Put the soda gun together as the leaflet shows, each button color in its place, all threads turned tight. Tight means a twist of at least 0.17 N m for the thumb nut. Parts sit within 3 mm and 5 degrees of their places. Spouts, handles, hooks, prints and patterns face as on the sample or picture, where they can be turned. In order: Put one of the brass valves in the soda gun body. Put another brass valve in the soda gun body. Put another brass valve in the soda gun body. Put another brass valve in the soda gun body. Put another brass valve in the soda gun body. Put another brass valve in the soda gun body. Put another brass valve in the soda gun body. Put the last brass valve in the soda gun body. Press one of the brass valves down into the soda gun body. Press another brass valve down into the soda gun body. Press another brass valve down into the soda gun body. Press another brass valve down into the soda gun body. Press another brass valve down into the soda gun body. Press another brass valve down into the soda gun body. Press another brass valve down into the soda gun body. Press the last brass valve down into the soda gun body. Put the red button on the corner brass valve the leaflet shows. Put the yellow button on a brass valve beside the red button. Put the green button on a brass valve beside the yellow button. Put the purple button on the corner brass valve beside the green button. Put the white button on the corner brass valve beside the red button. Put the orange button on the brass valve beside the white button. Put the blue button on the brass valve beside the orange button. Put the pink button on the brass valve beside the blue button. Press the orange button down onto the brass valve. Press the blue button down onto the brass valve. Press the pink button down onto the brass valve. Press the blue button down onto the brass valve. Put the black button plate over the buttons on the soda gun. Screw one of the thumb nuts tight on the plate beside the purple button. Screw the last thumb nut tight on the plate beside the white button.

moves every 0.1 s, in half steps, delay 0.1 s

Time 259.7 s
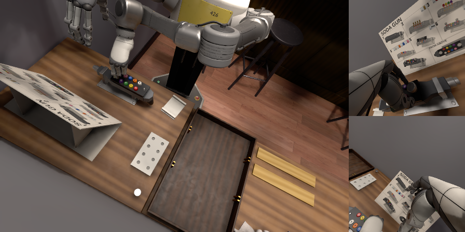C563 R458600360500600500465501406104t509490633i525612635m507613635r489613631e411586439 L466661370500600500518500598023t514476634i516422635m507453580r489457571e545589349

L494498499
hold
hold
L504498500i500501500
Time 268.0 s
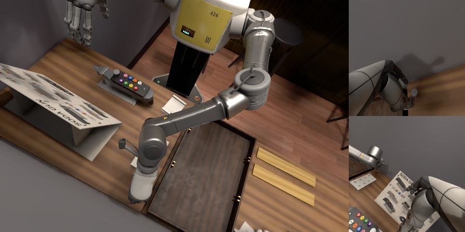C563 R457601360500600501465501406104t509490633i525612635m507613635r489613631e411586439 L496676254500600501511499599024t514477634i516421636m507453580r489457571e575608327

hold
hold
hold
hold
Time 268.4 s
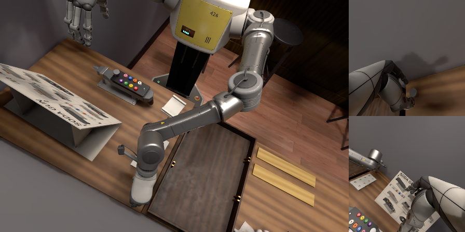C563 R458600360500600500465501406104t509490633i525612635m507613635r489613631e411586439 L496679254500600500510500600024t514477634i516421636m507453580r489457571e574610327

hold
L502520500
L502540498
L502540500
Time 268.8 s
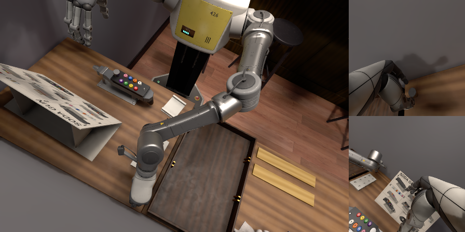C563 R458600360500600500465501406104t509490633i525612635m507613635r489613631e411586439 L496682254501600500510500599024t514477634i516421636m507453580r489457571e574611327

L502524500
hold
L504502504
hold
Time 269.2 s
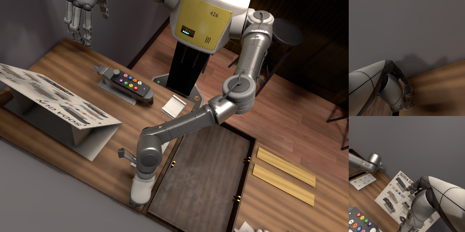C563 R458601360500600500465501406104t509490633i525612635m507613635r489613631e411586439 L495687253501600500510500599024t514477634i516421636m507453580r489457571e573615327

hold
Lt500499500i500502500
Lt501496500i500506500
hold
Lt501496501i500506500
Lt501497501i500506500
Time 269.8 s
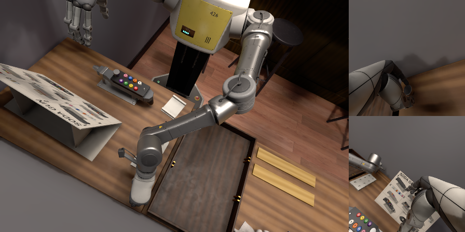C563 R458601360500600500465501406104t509490633i525612635m507613635r489613631e411586439 L495687253501600500510500599018t515474634i517425636m507453580r489457571e573616327

Lt501496500i500506500
Lt501494500i500506500
Lt501494500i500507500
Lt500495499i500506499
